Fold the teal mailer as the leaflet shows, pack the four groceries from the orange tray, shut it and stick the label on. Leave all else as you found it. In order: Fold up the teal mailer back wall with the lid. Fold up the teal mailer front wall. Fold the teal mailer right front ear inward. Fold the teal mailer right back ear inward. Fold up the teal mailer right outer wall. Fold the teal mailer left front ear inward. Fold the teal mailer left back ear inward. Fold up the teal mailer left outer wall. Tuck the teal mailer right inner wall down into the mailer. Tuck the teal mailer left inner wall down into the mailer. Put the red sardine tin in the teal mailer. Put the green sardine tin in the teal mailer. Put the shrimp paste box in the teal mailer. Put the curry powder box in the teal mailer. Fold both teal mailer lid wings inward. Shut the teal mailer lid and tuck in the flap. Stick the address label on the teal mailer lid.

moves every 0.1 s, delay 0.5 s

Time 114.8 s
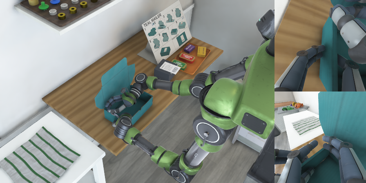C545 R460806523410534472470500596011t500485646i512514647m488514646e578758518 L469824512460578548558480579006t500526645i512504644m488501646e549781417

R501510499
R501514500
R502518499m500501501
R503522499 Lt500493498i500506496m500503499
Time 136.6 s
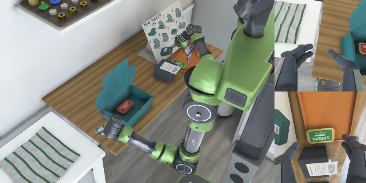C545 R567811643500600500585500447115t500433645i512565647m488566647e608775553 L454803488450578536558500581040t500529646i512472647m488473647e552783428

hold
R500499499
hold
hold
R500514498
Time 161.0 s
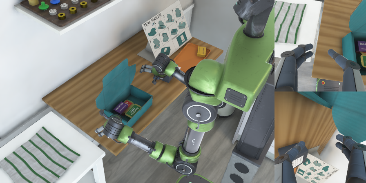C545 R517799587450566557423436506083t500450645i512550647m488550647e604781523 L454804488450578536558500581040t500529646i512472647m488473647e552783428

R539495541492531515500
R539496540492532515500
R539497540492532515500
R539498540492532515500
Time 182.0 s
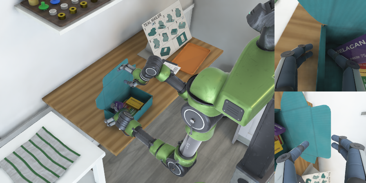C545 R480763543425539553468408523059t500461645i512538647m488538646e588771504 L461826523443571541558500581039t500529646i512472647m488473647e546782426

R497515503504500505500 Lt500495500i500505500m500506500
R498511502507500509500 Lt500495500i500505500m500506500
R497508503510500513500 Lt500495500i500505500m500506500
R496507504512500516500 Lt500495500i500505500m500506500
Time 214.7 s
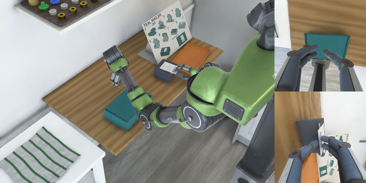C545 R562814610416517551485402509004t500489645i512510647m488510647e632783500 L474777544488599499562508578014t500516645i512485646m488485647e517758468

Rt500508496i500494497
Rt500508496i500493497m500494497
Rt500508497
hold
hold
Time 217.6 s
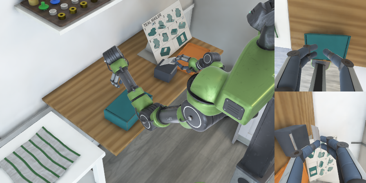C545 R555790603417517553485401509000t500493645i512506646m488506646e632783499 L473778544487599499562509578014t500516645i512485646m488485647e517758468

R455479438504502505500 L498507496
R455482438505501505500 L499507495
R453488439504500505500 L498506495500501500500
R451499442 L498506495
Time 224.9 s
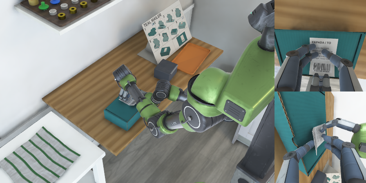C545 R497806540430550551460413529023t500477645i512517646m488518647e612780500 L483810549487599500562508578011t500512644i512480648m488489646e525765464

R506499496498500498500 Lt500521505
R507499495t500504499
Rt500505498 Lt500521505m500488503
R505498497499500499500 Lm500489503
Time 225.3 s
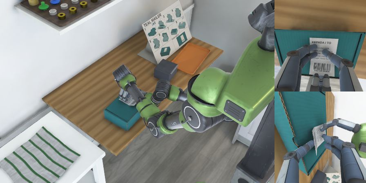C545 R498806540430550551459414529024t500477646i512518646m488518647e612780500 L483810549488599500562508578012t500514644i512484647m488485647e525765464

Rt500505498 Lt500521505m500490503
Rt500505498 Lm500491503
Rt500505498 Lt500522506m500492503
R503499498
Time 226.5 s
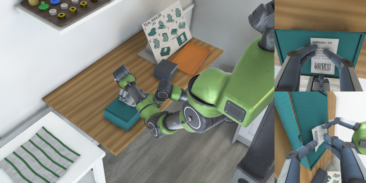C545 R501806538431553550457415531017t500483644i512518646m488518647e614780499 L483810548488599501563507578017t500516646i512484647m488480649e525765464

R510499495499500498500 Lt500521504m500502499
hold
Lm500503499
R500501501 Lm500503499
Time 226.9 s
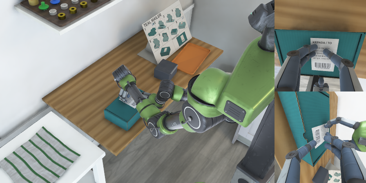C545 R504805535432555549455417532019t500481646i512518646m488518647e615781499 L483810548488599501563507578017t500516646i512484647m488480648e525765463

Lm500503499
hold
hold
Lt500521505
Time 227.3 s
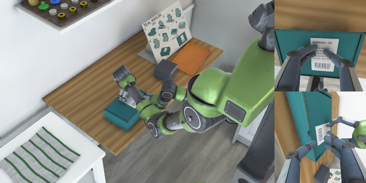C545 R507805533433557548454418533019t500481646i512518646m488518647e618781498 L483810548488599501563507578016t500516645i512484647m488482648e525765463

R500501502
R500502503
hold
R500501502
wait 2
R506499496499500499500 L503507499
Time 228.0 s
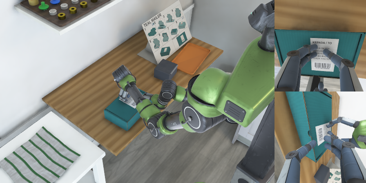C545 R507805533433557548454418533019t500481646i512518646m488518647e618781498 L483810548488599501563507578015t500516645i512484647m488485647e525765463

R513498492 L503499499
R520494487498500498500 L505493498t500521505
R523491486498500498500 L508489497
R521491490 L516489491t500510502
R518495497 L522491485t500492498
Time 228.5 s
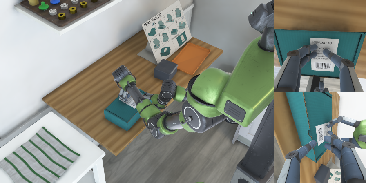C545 R507805534433557548454418533019t500481646i512518646m488518647e618781498 L483810548488599501563507578015t500516645i512484647m488485647e525765463

R515498502 L521501484t500483496
R513499504 L515511488t500482496
R512499506 L508518494t500488497
R511499506 L504520498
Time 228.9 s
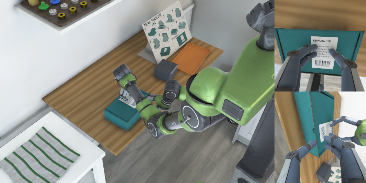C545 R513803530435560547452420535019t500481646i512518646m488518647e622782497 L484808548488599499563508578034t500535650i512484647m488485647e526766463

R512499506 L501514499
R513499505 L500510498
R512499505 L501501496t500502501
R511499505 L503494494
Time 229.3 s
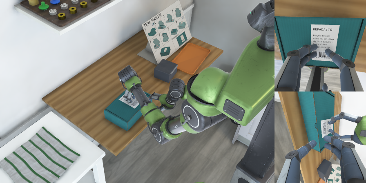C545 R518802530435560547451420535019t500481646i512518646m488518647e626782497 L490808543487599499563508578018t500520647i512484647m488485647e530770459

R511499505 L509491490t500503501
R513498504 L514492488t500502501
R514497503 L515498488
R514497503 L512506492t500499500
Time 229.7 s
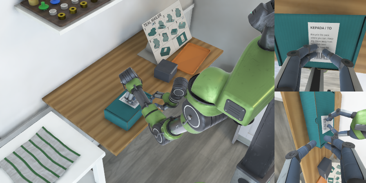C545 R522802532435560547452420535019t500481646i512518646m488518647e629783496 L491810544488599500563507578012t500514644i512484647m488485647e531770458

R513498504 L507513495t500499500
R512498505 L503515498
R512498504 L501512499
R513498504 L500509498
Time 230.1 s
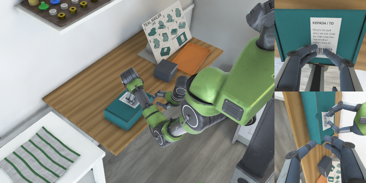C545 R526802534435560546451420535019t500481646i512518646m488518647e633783496 L493809541488599499562508578015t500517646i512484647m488485647e532772456

R512498503 L499494497t500504502
R512497504 L499477497
R512497503 L499458498t500504502
R512496502 L500448499t500501500
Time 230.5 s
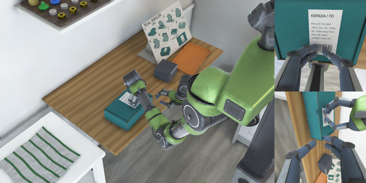C545 R530801536435560546452420535019t500481646i512518646m488518647e636783495 L496811540488599500563508578012t500514644i512484647m488485647e534773453

R509496501 L502460499t500499499
L502479498
R502499500 L501493499
hold
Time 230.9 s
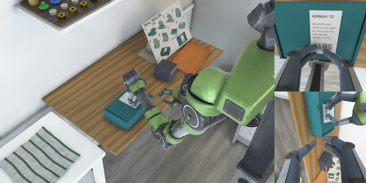C545 R534800537435560546451420535019t500481646i512518646m488518647e639783494 L496807540488599499562508578015t500516646i512484647m488485647e534773454

hold
hold
hold
hold
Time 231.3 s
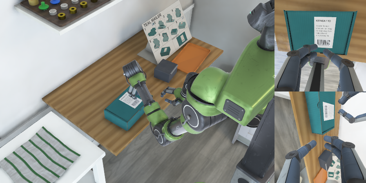C545 R537799538435560546451420535019t500481646i512518646m488518647e641782493 L496795539488599499563508578014t500516645i512484647m488485647e532771457

R502499497
hold
hold
hold
R501499499t500499500i500501501 L500497497t500502500i500499500m500499500
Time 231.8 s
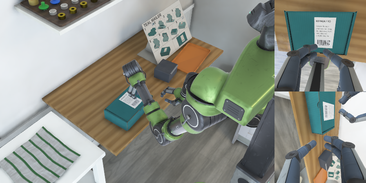C545 R537799538435560547451420535019t500481646i512518646m488518647e641782493 L496795539488599499563508578014t500516645i512484647m488485647e532771457

Rt500491500i500509501m500509500 L500483488503499500500t500510500i500491500m500491500
Rt500482500i500518500m500517500 L499470475506499500500t500518500i500482500m500482500
Rt500476500i500524500m500524500 L500470458508497500500t500524500i500476500m500475500
Rt500473500i500528500m500527500 L500477444507496501500t500527500i500472500m500472500
Rt500480500m500521500 L502485436506496502500t500523500i500477500m500477500
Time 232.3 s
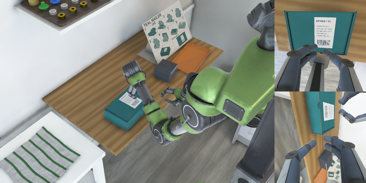C545 R537799538435560547451420535019t500481646i512518646m488518647e642782493 L496795539488599499563508578014t500516645i512484647m488485647e532771457

Ri500513499m500513499 L504487438505496503500
L504491456503497502500
L503495477t500502500
hold
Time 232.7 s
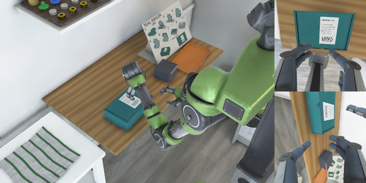C545 R537799538435560546451420535057t500462646i512536647m488536647e642782493 L495787531487599506561503579052t500536645i512466647m488466647e533773453

hold
hold
hold
hold
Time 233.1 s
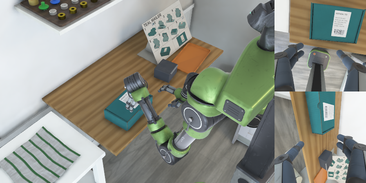C545 R537799537435560547451420535089t500446646i512553647m488553647e642782493 L496783512484598511557500582089t500554645i512448647m488448647e538779439

hold
hold
hold
hold
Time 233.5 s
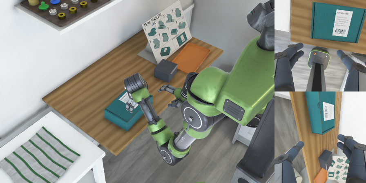C545 R537799538435560547451420535089t500446646i512553646m488553646e642782493 L496783512484598511557500582090t500554646i512447647m488447647e539779438

hold
hold
hold
hold
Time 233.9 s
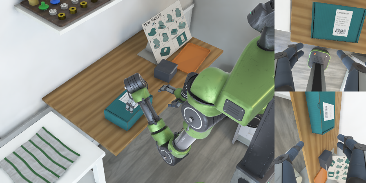C545 R537799537435560547451420535089t500446646i512553646m488553646e642782493 L496783512484598511557500582090t500554646i512447647m488447647e539779438

hold
hold
hold
hold
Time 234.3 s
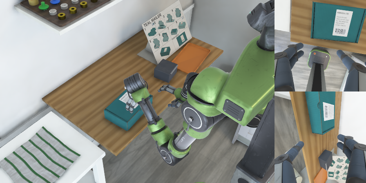C545 R537799538435560547451420535089t500446646i512553646m488553646e642782493 L496783512484598511557500582090t500554646i512447647m488447647e539779438

hold
hold
hold
hold
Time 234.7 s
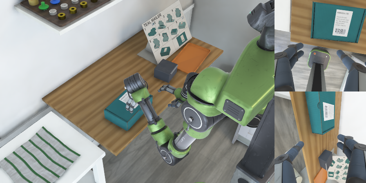C545 R537799538435560547451420535089t500446646i512553646m488553646e642782493 L496783512484598511557500582090t500554646i512447647m488447647e539779438

done
